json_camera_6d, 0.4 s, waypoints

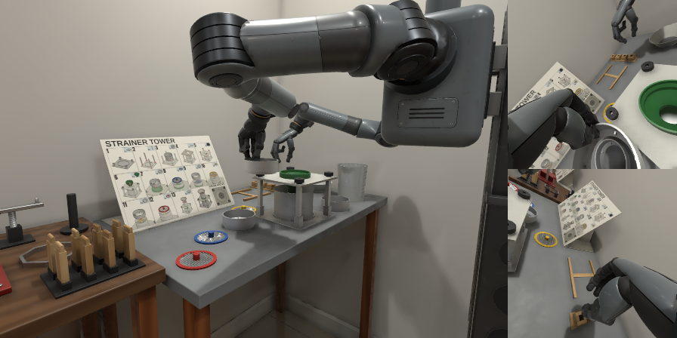R 130 -43 1285, 2 99 15, -99 3 -10, 24, tips 17 27 124, 25 67 125, 6 66 124, -13 40 67. L 1 -27 915, -1 99 12, 46 11 -88, 0, tips 16 -40 123, 24 -52 125, 6 -52 124, -13 -42 57. Base. Camera 312, 0 -99 -15
{"right": {"position": [0.130, -0.043, 1.285], "rotation": [0.106, 0.151, -0.983, -0.994, 0.034, -0.102], "gripper": 0.024, "thumb": [0.017, 0.027, 0.124], "index": [0.025, 0.067, 0.125], "middle": [0.006, 0.066, 0.124], "ring": [-0.013, 0.040, 0.067]}, "left": {"position": [0.001, -0.027, 0.915], "rotation": [0.888, -0.050, 0.457, 0.460, 0.112, -0.881], "gripper": 0.000, "thumb": [0.016, -0.040, 0.123], "index": [0.024, -0.052, 0.125], "middle": [0.006, -0.052, 0.124], "ring": [-0.013, -0.042, 0.057]}, "base": [0.000, 0.000, 0.000]}

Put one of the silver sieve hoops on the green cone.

{"right": {"position": [0.130, -0.043, 1.285], "rotation": [0.106, 0.150, -0.983, -0.994, 0.033, -0.102], "gripper": 0.024, "thumb": [0.016, 0.027, 0.124], "index": [0.025, 0.068, 0.124], "middle": [0.006, 0.067, 0.125], "ring": [-0.013, 0.040, 0.067]}, "left": {"position": [0.073, -0.062, 0.979], "rotation": [0.697, -0.076, 0.713, 0.717, 0.092, -0.692], "gripper": 0.000, "thumb": [0.023, -0.077, 0.102], "index": [0.022, -0.031, 0.114], "middle": [0.006, -0.036, 0.114], "ring": [-0.013, -0.042, 0.057]}, "base": [0.000, 0.000, 0.000]}
